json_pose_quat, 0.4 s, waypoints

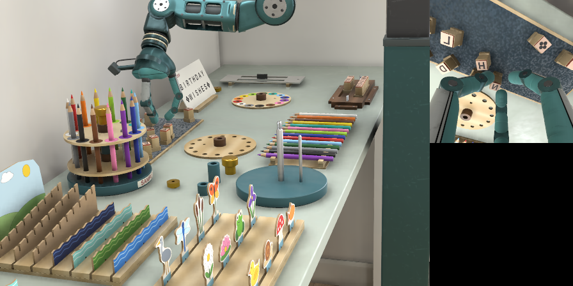R 446 136 61, -3 3 -100, -14 -99 -2, 25, tips 0 -21 153, 18 10 152, -18 10 152. Base. Camera -179 1640 515, 30 -90 -31, -95 -29 -6
{"arm": {"position": [0.446, 0.136, 0.061], "rotation": [0.012, -0.997, 0.069, 0.016], "gripper": 0.025, "thumb": [0.000, -0.021, 0.153], "index": [0.018, 0.010, 0.152], "middle": [-0.018, 0.010, 0.152]}, "base": [0.000, 0.000, 0.000]}

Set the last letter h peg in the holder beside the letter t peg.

{"arm": {"position": [0.455, 0.173, 0.057], "rotation": [-0.002, -0.999, 0.046, 0.001]}}
